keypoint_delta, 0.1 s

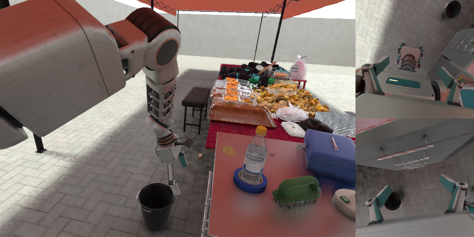R 40 525 643, 35 94 0, -21 8 -98, 144. L -594 -26 464, 0 100 0, 100 0 8, 144. Camera 592, 2 38 92, 100 -5 0

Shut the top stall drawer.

done
